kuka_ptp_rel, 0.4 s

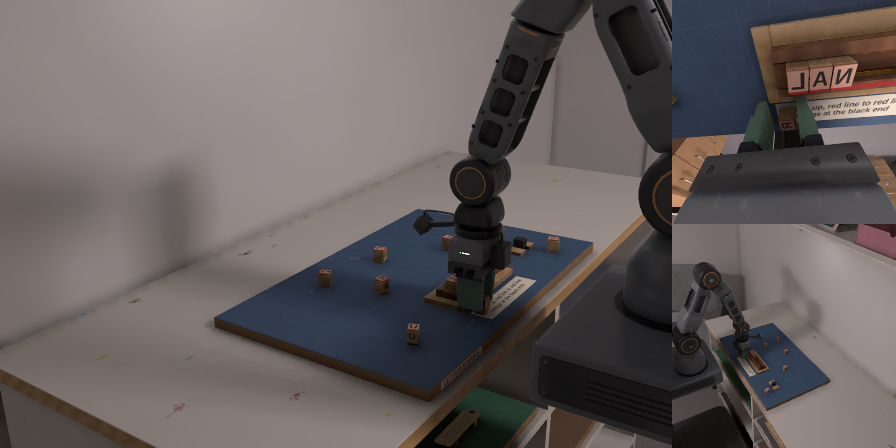R joints -4 20 141 1 19 -1, 343 18 44, 0 0 -100, 7 -100 0, 30. Torso joints 493. Base. Camera -130 997 546, 57 -75 -33, -81 -59 -3

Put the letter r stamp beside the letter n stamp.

GRIP(0.0)
